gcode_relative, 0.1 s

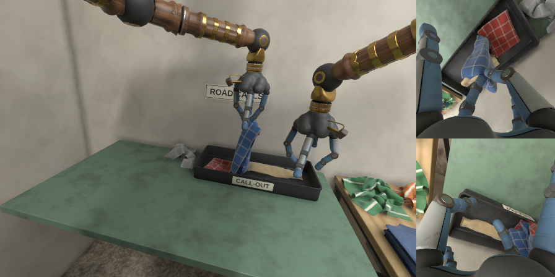R 671 -376 169, 0 0 -100, 34 94 0, 58, tips 0 -39 179, 146 0 158, 0 39 179, -146 0 158. L 780 -151 267, 0 1 -100, -1 100 1, 0, tips 0 10 179, 126 0 173, 0 -9 179, -115 0 177. Base. Camera -42 -196 485, 90 22 -36, 26 -96 6

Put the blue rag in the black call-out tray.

T1 G91 G1 X0.0 Y0.0 Z0.0 A0.0 B0.0 C0.0 S57.3
T2 G91 G1 X-0.4 Y6.2 Z-7.1
